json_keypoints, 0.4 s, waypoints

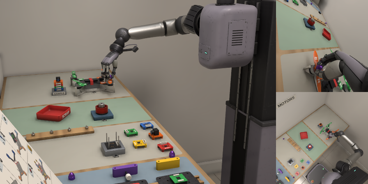R 369 -429 74, -2 -1 -100, 88 48 -2, 11, tips 11 28 104, 20 51 105, 5 53 105, -8 34 50. Base. Camera 725 1150 523, -28 -91 -31, -95 30 -1
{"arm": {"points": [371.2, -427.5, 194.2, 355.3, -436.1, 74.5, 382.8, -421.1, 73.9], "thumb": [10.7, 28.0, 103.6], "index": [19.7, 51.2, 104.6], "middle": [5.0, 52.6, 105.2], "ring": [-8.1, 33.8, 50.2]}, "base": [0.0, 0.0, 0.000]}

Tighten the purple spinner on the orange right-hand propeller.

{"arm": {"points": [370.5, -428.2, 194.7, 360.1, -424.2, 74.8, 378.3, -432.5, 74.6], "thumb": [15.0, 36.3, 101.5], "index": [19.3, 48.6, 103.8], "middle": [4.9, 45.7, 102.4], "ring": [-8.1, 34.8, 47.9]}}
